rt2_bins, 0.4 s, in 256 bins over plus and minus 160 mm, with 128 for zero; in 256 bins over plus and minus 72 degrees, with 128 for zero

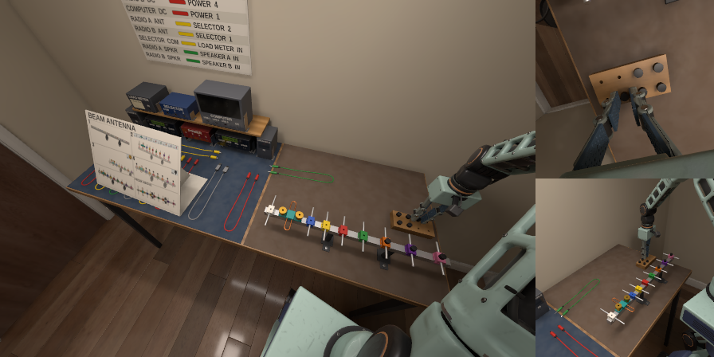R 551 -93 46, 0 0 -100, -26 97 0, 20. Head 33 52. Camera -17 176 675, 52 34 -78, 55 -84 0

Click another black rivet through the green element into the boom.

0 128 128 128 128 128 128 254 128 128
